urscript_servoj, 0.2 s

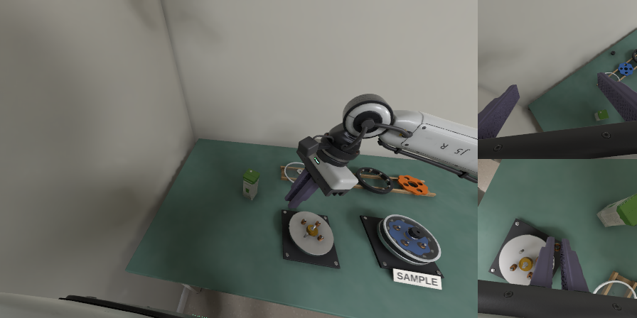R joints 85 41 -81 110 -83 85 -41, 402 -93 132, -8 24 -97, 94 35 1, 11. L joints 151 -15 127 44 -110 -94 137, 587 183 602, 57 -31 -76, -48 -88 0, 128. Torso joints 394. Base. Camera 151 13 516, 71 11 -70, 16 -99 0
servoj([1.4818, 0.7102, -1.4163, 1.9270, -1.4428, 1.4800, -0.7134]) # right
rq_move(233) # right
servoj([2.6302, -0.2685, 2.2125, 0.7710, -1.9190, -1.6362, 2.3980]) # left
rq_move(0) # left
set_torso([0.394])
set_base([0.000, 0.000, 0.0000])

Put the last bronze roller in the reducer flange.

servoj([1.4242, 0.8393, -1.4244, 2.0419, -1.4392, 1.4804, -0.8711]) # right
rq_move(240) # right
servoj([2.6307, -0.2694, 2.2120, 0.7724, -1.9194, -1.6356, 2.3976]) # left
